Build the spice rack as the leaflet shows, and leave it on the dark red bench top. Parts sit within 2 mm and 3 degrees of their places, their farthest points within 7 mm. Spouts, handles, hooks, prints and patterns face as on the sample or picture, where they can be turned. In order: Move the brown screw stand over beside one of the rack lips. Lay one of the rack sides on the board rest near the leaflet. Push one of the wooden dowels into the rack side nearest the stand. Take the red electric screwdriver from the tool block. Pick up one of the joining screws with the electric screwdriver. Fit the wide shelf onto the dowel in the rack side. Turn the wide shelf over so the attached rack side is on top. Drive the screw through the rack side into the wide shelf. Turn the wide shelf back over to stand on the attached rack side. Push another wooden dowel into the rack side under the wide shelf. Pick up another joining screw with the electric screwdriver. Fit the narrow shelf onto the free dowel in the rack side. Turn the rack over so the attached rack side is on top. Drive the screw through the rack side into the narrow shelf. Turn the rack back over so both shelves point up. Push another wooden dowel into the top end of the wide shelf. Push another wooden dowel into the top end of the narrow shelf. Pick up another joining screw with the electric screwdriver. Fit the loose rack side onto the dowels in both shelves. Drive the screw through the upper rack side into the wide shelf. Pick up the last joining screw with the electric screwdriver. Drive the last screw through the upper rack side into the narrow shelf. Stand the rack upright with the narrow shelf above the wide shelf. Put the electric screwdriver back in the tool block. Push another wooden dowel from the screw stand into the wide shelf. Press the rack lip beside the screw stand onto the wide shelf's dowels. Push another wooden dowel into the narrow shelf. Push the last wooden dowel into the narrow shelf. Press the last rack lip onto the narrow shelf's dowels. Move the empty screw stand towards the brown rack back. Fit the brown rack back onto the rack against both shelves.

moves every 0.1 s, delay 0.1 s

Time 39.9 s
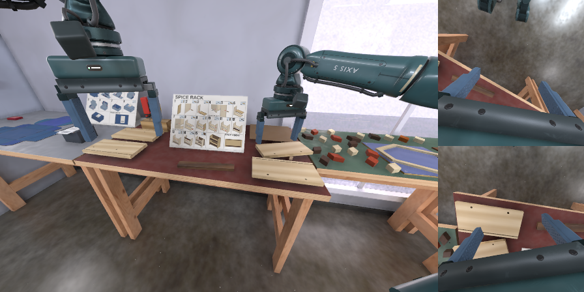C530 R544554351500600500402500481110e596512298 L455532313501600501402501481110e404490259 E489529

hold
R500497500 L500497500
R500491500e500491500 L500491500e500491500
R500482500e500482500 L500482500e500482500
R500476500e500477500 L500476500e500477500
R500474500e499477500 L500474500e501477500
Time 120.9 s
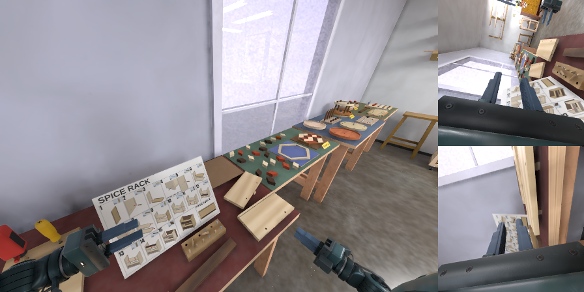C530 R574641331435499576499600501020e594610223 L447598307586500551501600500036e365551231 E489529

B491511468
B496504486
hold
hold
hold
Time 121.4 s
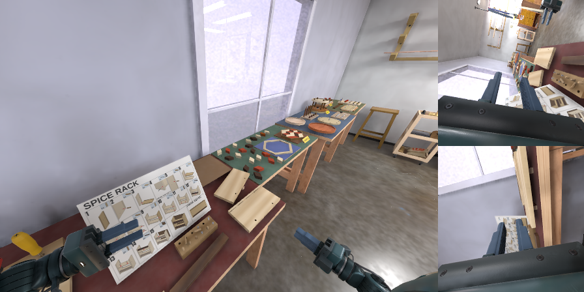C530 R574641331435499576499600501020e594610223 L446598307586500551500600500036e365551231 E489529

hold
hold
hold
L495499501500497496526
L489498501499494491500
L482496501498490484500
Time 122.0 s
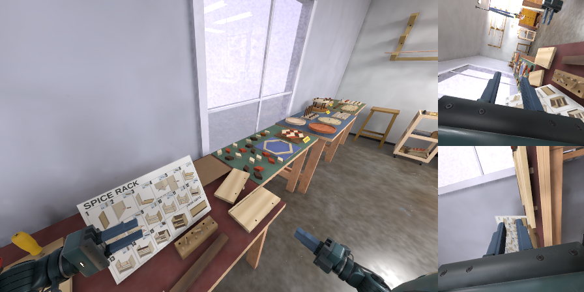C530 R574641331435499576499600501020e594610223 L445597307584496554505600500046e365552230 E489529

L477494503498486479500
L473495503498484477500
L471495503498484477500
L470495502498483477500
L471496502498484476500
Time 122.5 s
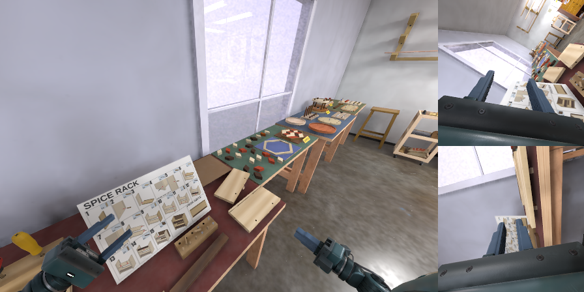C530 R574641331435499576499600501020e595610223 L433595308564472572539592501062e365556228 E489529

L471497502498484476500
L470497502497484476500
L470497501498484476500
L470498500498484477500
L470499500498484477500
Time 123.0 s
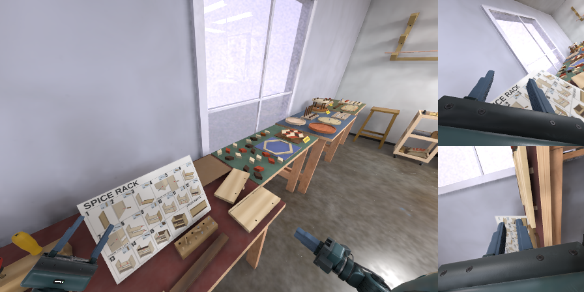C530 R574641331435499576499600501020e595610223 L415593309518456588575564517062e367562228 E489529

L470499500498484476500
L470499500497484476500
L470500499497484476500
L470501498498483477500
L470502498498483477500
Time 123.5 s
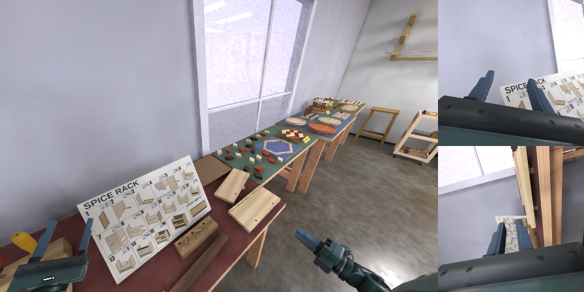C530 R574641331435499576499600501020e595610223 L400592309477461589587532537062e367564228 E489529

L471502498498484477500
L471502498498484476500
L472503497497484476500
L472503497497484476500
L472503496498484476500
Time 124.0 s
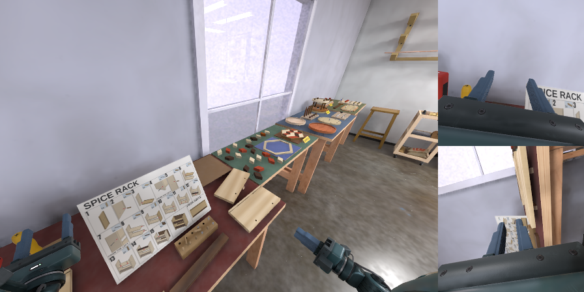C530 R574641331435499576499600501020e594610223 L383594308435487575576494565062e367563228 E489529

L473504496498484477500
L474505496497484477500
L475504496497484476500
L475504496497483476500
L476505495497484476500
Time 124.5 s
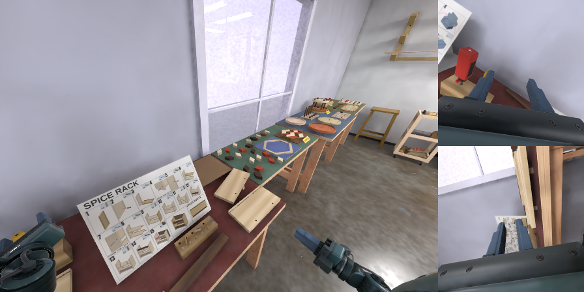C530 R574641331435499576499600501020e594610223 L368595306417522552544470584062e365557225 E489529

L476505495498484476500
L476505495498484476500
L475505495498485476500
L475505494498485475500
L476505493499485475500
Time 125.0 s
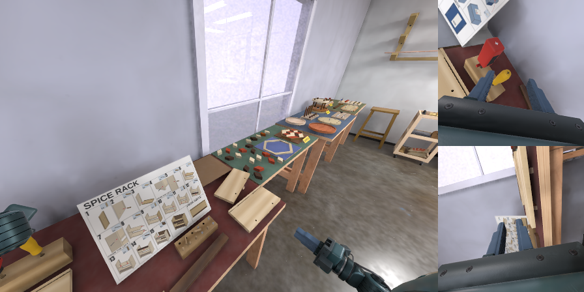C530 R574641331435499576499600501020e594610223 L355598303425560526502462593062e365552221 E489529

L477505494499486475500
L476504495499485475500
L477503496499485476500
L478503496499486476500
L478503495499485476500e499497510
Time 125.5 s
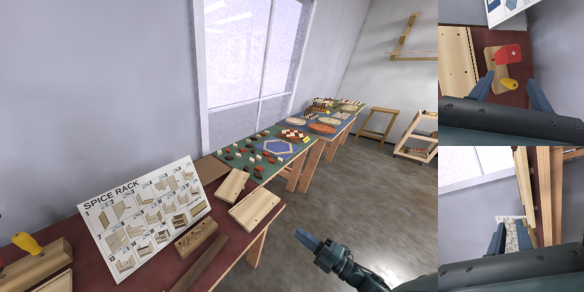C530 R574641331435499576499600501020e595610223 L343600300451587508464471589062e365550221 E489529

L478502495499485476500
L479501497499486476500
L482505497500488480500
L486509498500490485500
L491511498499494492500
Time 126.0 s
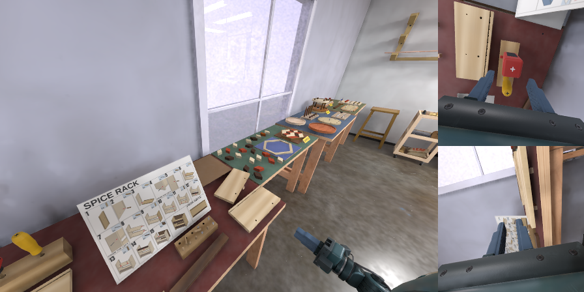C530 R574641331435499576499600501020e595610223 L331602298495600500433497574062e365551231 E489529

L496511500
L499508500500500500500
hold
hold
hold
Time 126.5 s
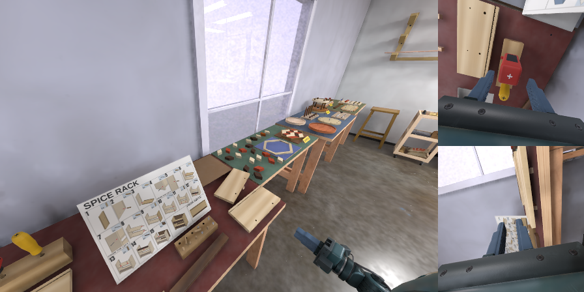C530 R574641331435499576499600501020e595610223 L330606298500600499430501572062e366552232 E489529

E501502
E510518
E525545
E539568
E542574
E531555
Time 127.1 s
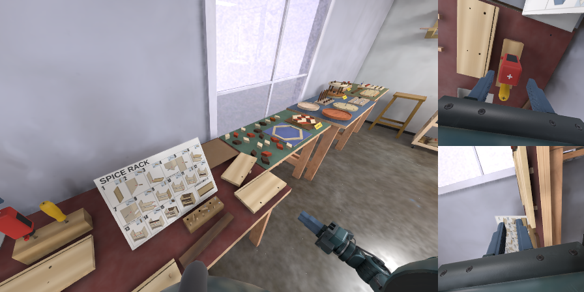C541 R585637324443499582499600501020e594606214 L339602317500600499439501579062e367547248 E495540

hold
hold
hold
hold
hold
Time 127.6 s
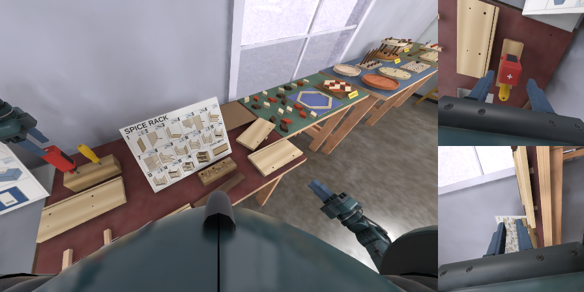C549 R593634318450499587499600501020e592602208 L347598331500600499445501584062e369544260 E500549

hold
L501505500500499500494
L501511499
L501521499
L501529500
L501533500
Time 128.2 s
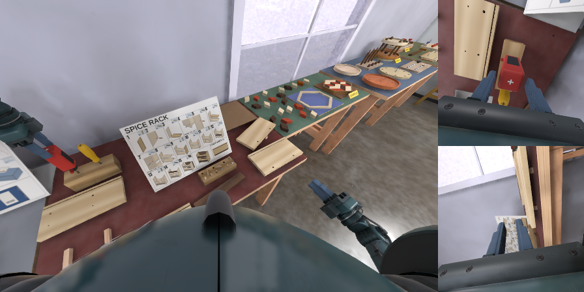C549 R593634318450499587499600501020e592602208 L347605331499600499445501583056e369545260 E500549

L500533500
L500527500
L500521501
L500513500
L500508500
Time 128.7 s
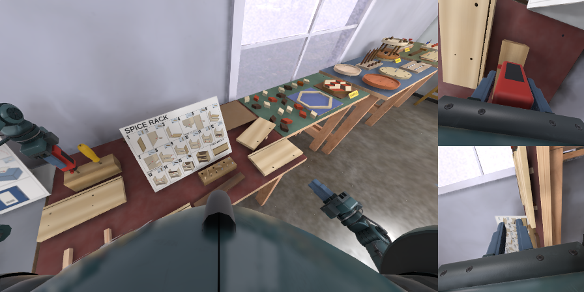C549 R593634318450499587499600501020e592602208 L347620331500600499445501583056e370550262 E500549

hold
hold
L500500500500500500460
L500500500500500500460
L500500500500500500460
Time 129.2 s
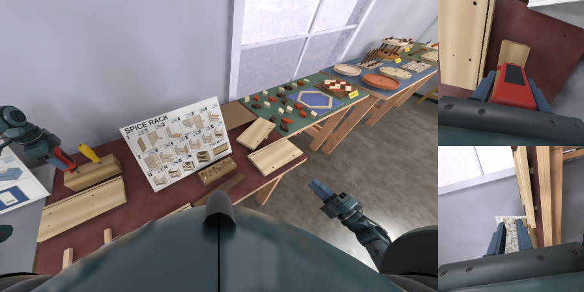C549 R593634318450499587499600501020e592602208 L347621331500600499445501583051e371551262 E500549

L500500500500500500460
L500500500500500500490
L500500500500500500490
L500500500500500500490
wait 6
L500493500
L500486500
L500476500
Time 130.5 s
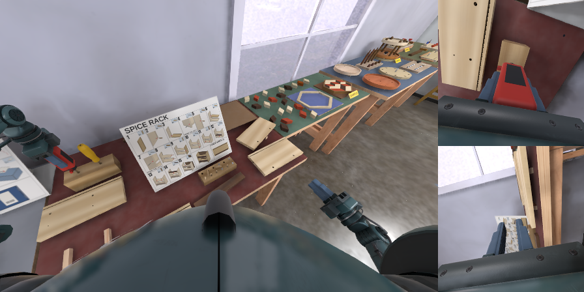C549 R593634318450499587499600501020e592602208 L347619331499600499445501583042e371550262 E500549

L500469499
L501464499
L505465499
L516469498
L529472496
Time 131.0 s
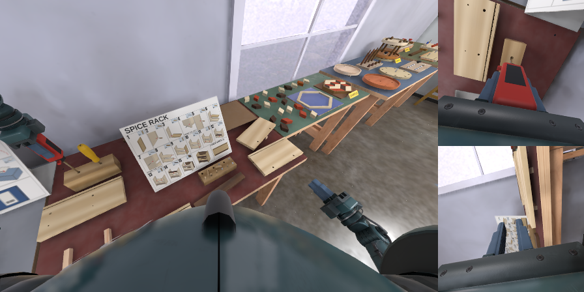C549 R593634318450499587499600501020e592602208 L349603331499600499445500583042e369546259 E500549

L540475494
L547476492
L550478492e497492493
L551478492
L550477492
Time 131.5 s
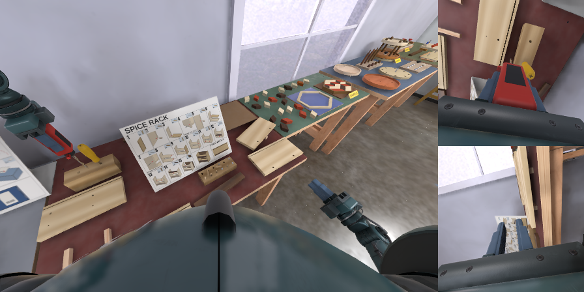C549 R593634318450499587499600501020e592602208 L371590327499600499445500583042e367542253 E500549

L551477493
L551478494
L551480494
L551487497499503499500
L552495501499506499500e509501526
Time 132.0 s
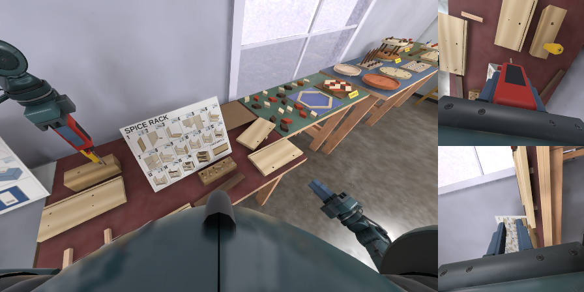C549 R593634318450499587499600501020e592602208 L398579324499600500445500583042e368541257 E500549

L553504505500509500500e512502530
L553510508500512500500
L553514510500513500500
L552514510500513499500
L552514509500513499500
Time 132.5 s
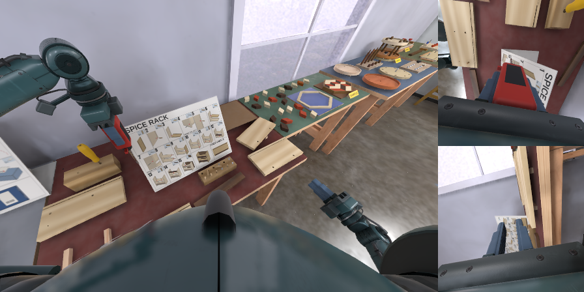C549 R593633318450499587499600501020e592602208 L430584328499600499465500594042e378545277 E500549

L551513509500512500500
L552513510500512500500
L552514510500512500500e533506532
L552514510501513500500
L552513510501513500500
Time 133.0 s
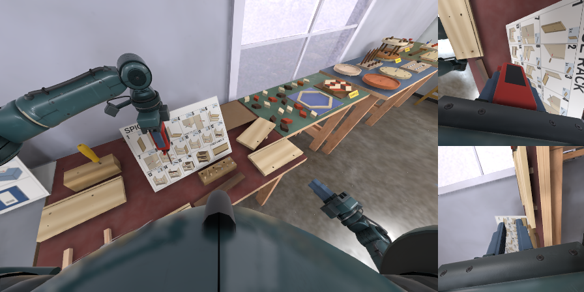C549 R593633318450499587499600501020e592602208 L458592333498600499488500599042e395549295 E500549

L552513510500512499500
L552513509500512499500
L552513509500512500500
L552513509500513500500
L551513510501513500500
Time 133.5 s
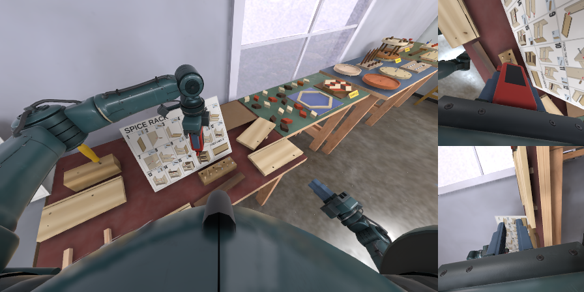C549 R593633318450499587499600501020e592602208 L483598338498600499508501600042e414552305 E500549

L547514509501511500500e544500510
L537515507500508499500
L524515505500506499500
L511514502
L503510501
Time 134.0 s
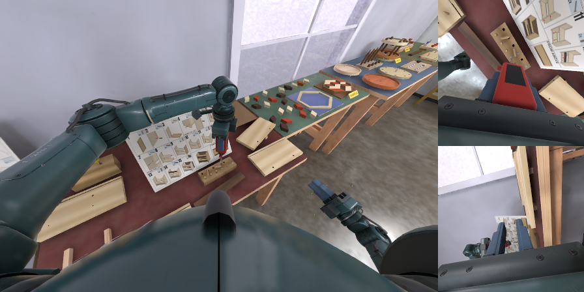C549 R592634318450499587499600501020e592602208 L503607342499600499525501597042e435555310 E500549

L499505500
L499502500
hold
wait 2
L500500499
L500501499
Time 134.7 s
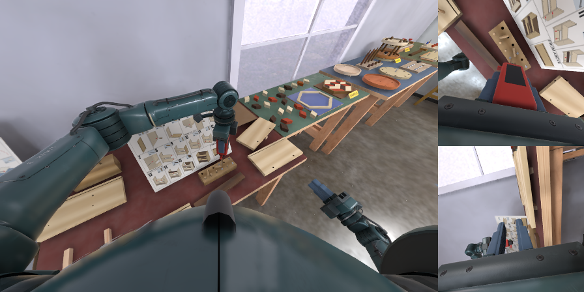C549 R593634318450499587499600501020e592602208 L503610342499600500525501597042e436556309 E500549

L500503498
L500505498
L500506499
L500506500
L500505500
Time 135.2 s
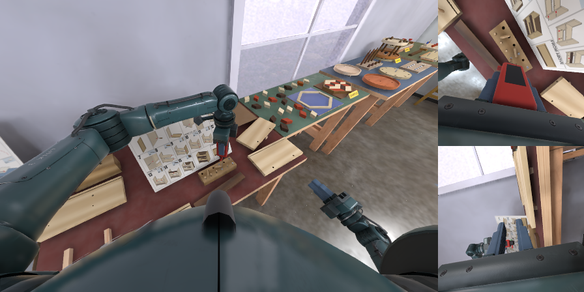C549 R593634318450499587499600501020e592602208 L503612341499600500525501597042e436557309 E500549

L500505499
L499506499
hold
L499505500
hold
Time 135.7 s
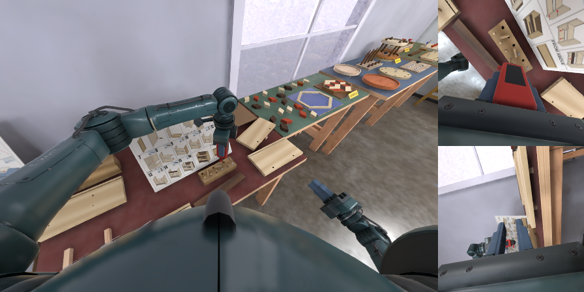C549 R593634318450499587499600501020e592602208 L503613341499600500525500597042e436558309 E500549

L500503499
L500500499
L500496500
L500490500
L500484500
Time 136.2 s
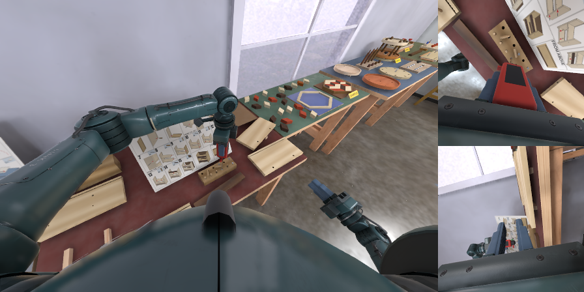C549 R592634318450499587499600501020e592602208 L503613341499600500525501597042e436557309 E500549

L500481500
L500480500
L500480500
L500481500
L500485500
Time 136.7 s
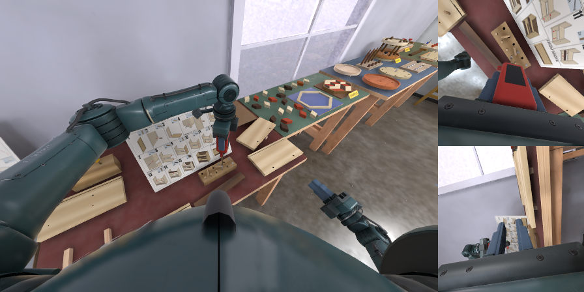C549 R593634318450499587499600501020e592602208 L503604341499600500525501597042e435554310 E500549

L500490499
hold
L500498500
hold
hold
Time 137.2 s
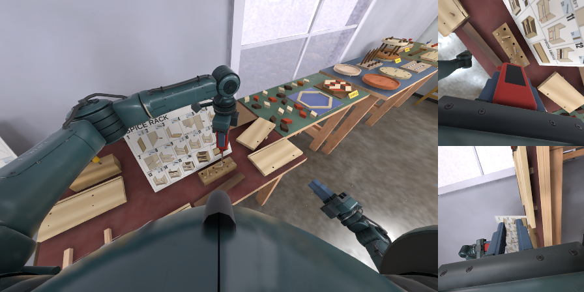C549 R593634318450499587499600501020e592602208 L503599341499600500525501597042e435552310 E500549

hold
R499500506496502499540
R497501514491503498540
R496502523485505496540 L500499500
R496503528480508495540
R497502525479511494540
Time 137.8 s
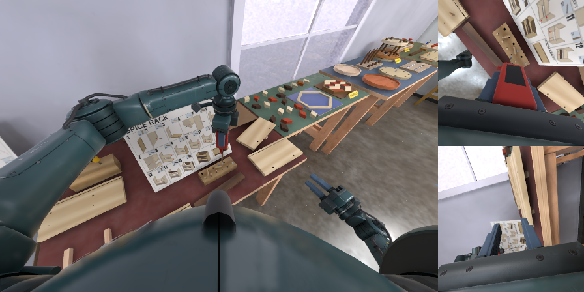C549 R591634324454511588502599489042e597600208 L503599341499600500525501597042e436552310 E500549

R499503519481512493540
R498503517487513492540
R496502516495514491540
R494501514504511493532e509494522
R490499514512506496500e474534495
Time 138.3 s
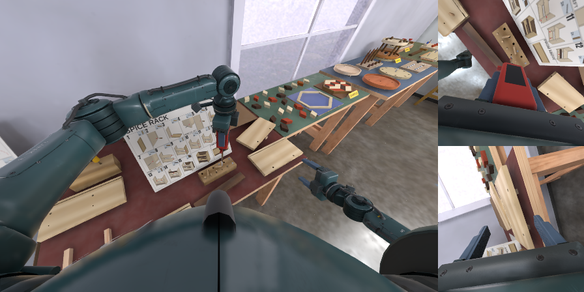C549 R589635335477540589508592461087e621579222 L503599341499600500525501597042e435552310 E500549

R489496514513499500500
R496499508509495501500e431560475
R501503503506494502500e436546487
R499501502506493504500
R497498505508491505500
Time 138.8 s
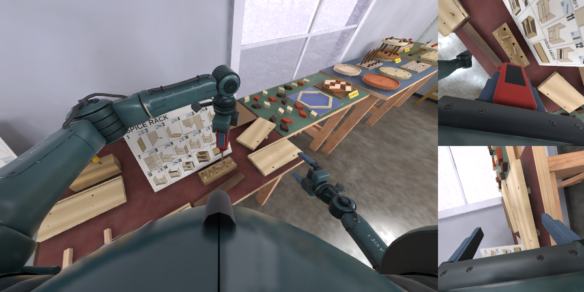C549 R586635341476522594509597479110e592605216 L503599341499600500525501597042e436552310 E500549

R496497508511486506500
R496498510512483508500
R496501511511486507500
R495505510508490504500
R494507507504495502500
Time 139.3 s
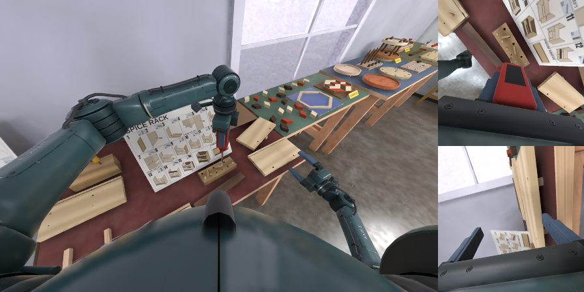C549 R584635345452501588500600499110e585611232 L503599341499600500525501597042e435552310 E500549

R496506505
R498504503
R499502501
hold
hold
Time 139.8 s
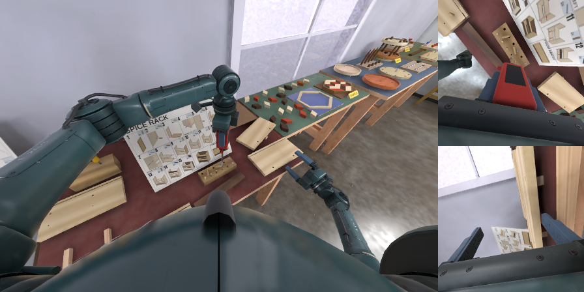C549 R583637348450498587499600501110e584611235 L503599341499600500525501597042e436552310 E500549

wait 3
R501500500
R501499500
R501499500
hold
hold
R499501502
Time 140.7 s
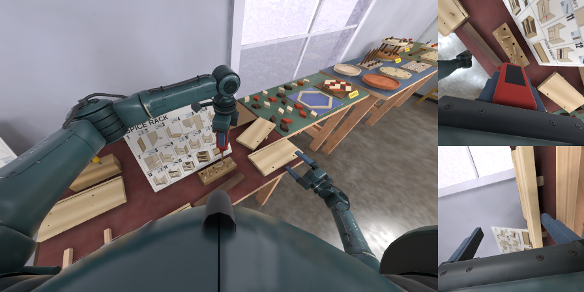C549 R583637347450498587499600501110e584611235 L503599341499600500525501597042e436552310 E500549

R497502505
R494502509
R492502513
R491502516
R489501518
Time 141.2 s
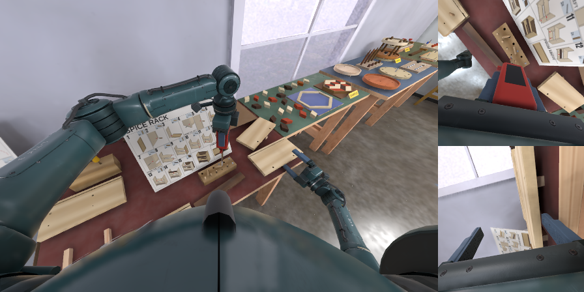C549 R581638351450498587499600501110e583611238 L503599341499600500525501597042e436552310 E500549

R488501520
R488500521
R487500521
R488500519
R491500515
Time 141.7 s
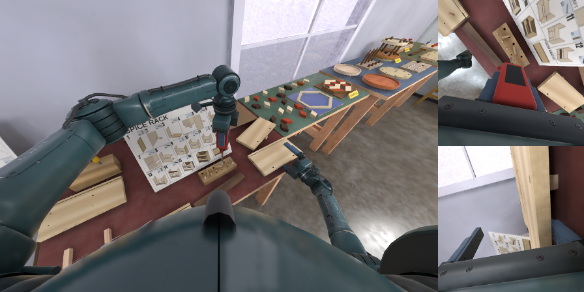C549 R574638362450499587499600501110e580611248 L503599341499600500525501597042e436552310 E500549

R494500511
R497500505500500500500
hold
R500500500
R500500500500500500460
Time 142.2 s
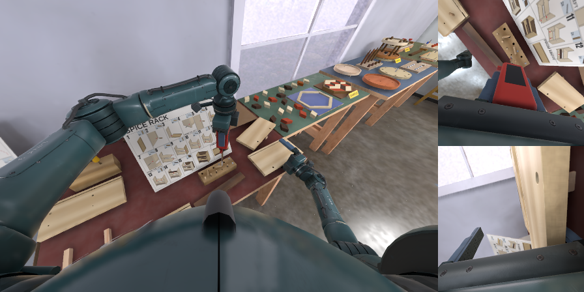C549 R571638367450499586499600501110e579610252 L503599341499600500525501597042e436552310 E500549

R500500500500500500460
R500500500500500500460
R500498500501500500460
R500497500501500500460
R500498500500500500460
